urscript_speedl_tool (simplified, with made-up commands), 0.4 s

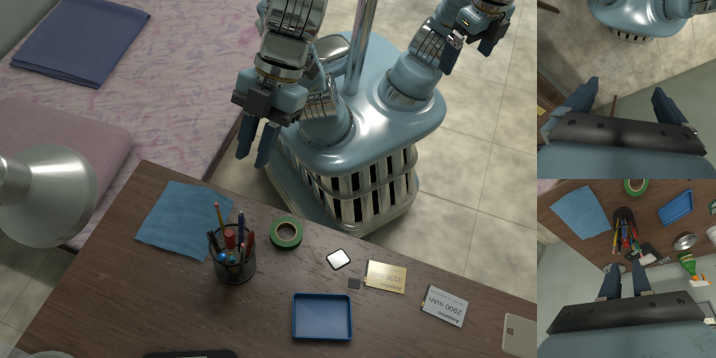R -25 611 432, -27 85 -45, 86 0 -51, 23. L 397 702 735, 0 100 0, 87 0 50, 94. Camera 878, 0 84 53, 100 0 0

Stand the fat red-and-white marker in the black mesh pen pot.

right: speedl(in_tool([0.001, 0.001, 0.001, 0.00, 0.00, 0.00]), a=5)
right: rq_move(192)
left: speedl(in_tool([0.000, 0.000, 0.000, 0.00, 0.00, 0.00]), a=5)
left: rq_move(0)
